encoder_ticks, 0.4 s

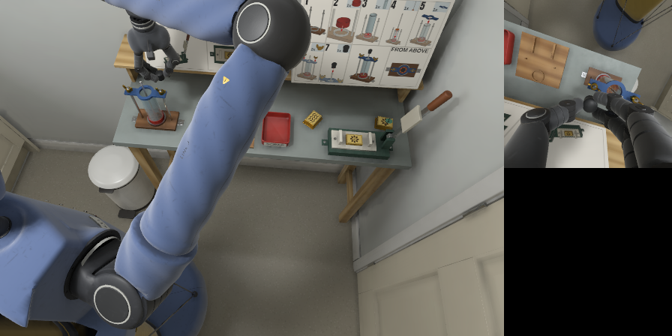R joints 133 14 -107 109 -70 38 59, 627 76 1063, 0 1 -100, -59 81 1, 14, tips 0 -19 176, 15 18 178, -15 18 178. Torso joints 517. Base. Camera 109 -490 1856, 40 19 -90, 44 -90 1
3566,2210,827,3286,1254,2475,2718,14,0,-19,176,15,18,178,-15,18,178,517,0,0,2048

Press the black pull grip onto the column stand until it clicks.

3572,2169,863,3273,1252,2493,2769,0,0,-10,173,15,11,175,-15,10,175,516,0,0,2048
